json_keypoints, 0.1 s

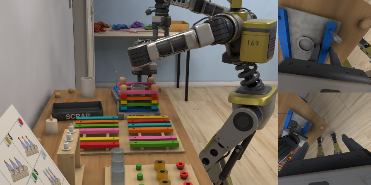R 402 -30 243, 0 0 -100, 0 -100 0, 110. L 405 130 36, 0 0 -100, -74 -67 0, 32. Base. Camera -416 1614 509, 48 -83 -28, -87 -50 1
{"right": {"points": [402.4, -30.3, 363.0, 402.4, 34.8, 243.0, 402.3, -95.2, 242.9]}, "left": {"points": [405.0, 130.0, 156.2, 385.9, 112.8, 36.1, 424.2, 147.7, 36.2]}, "base": [0.0, 0.0, 0.000]}

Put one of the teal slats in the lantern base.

{"right": {"points": [402.4, -30.3, 363.1, 402.4, 34.8, 243.1, 402.3, -95.2, 243.1]}, "left": {"points": [405.1, 130.1, 162.2, 385.9, 112.8, 42.1, 424.2, 147.7, 42.2]}}
